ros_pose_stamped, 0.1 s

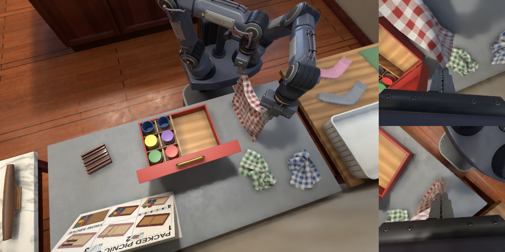R 308 -65 1054, 0 0 -100, -71 70 0, 2. L 552 -62 1055, 11 -19 -98, 71 70 -6, 2. Base. Camera 759 -421 1730, -37 10 -93, 29 96 -2
right_pose: {position: {x: 0.3081, y: -0.0647, z: 1.0543}, orientation: {x: 0.385, y: -0.923, z: 0.000, w: 0.001}}
right_gripper: {position: 0.0015}
left_pose: {position: {x: 0.5524, y: -0.0616, z: 1.0549}, orientation: {x: 0.381, y: 0.918, z: -0.068, w: 0.087}}
left_gripper: {position: 0.0016}
base: {forward: 0.0000, left: 0.0000, turn_left: 0.000}

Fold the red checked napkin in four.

right_pose: {position: {x: 0.3091, y: -0.0431, z: 1.0344}, orientation: {x: 0.385, y: -0.923, z: -0.002, w: 0.000}}
right_gripper: {position: 0.0000}
left_pose: {position: {x: 0.5528, y: -0.0402, z: 1.0344}, orientation: {x: 0.382, y: 0.919, z: -0.057, w: 0.072}}
left_gripper: {position: 0.0000}
base: {forward: 0.0000, left: 0.0001, turn_left: 0.000}
